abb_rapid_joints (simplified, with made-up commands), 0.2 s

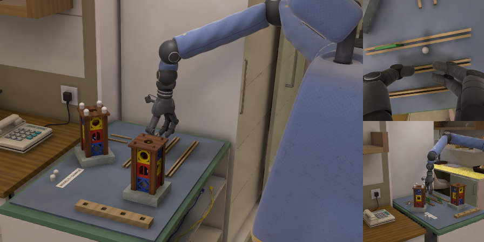R joints 109 42 -125 98 -62 8 -127, 820 -315 76, 8 4 -100, 2 -100 -3, 37, tips 0 -30 159, 15 29 161, -15 29 160. Torso joints 651. Base. Camera -287 1128 930, 52 -75 -39, -81 -58 4
MoveAbsJ [108.7,42.2,-124.7,98.1,-62.2,7.7,-126.6], v10, fine, tool0;
g_MoveTo 36.8;
Set_thumb [0.0,-30.4,158.5];
Set_index [15.2,28.8,160.6];
Set_middle [-15.2,28.8,159.8];
Set_torso [650.6];
Set_base [0.0,0.0,0.0];

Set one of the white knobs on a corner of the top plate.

MoveAbsJ [107.5,42.3,-125.0,97.8,-60.9,6.2,-126.6], v100, fine, tool0;
Set_index [15.2,28.9,160.5];
Set_middle [-15.2,29.8,160.6];
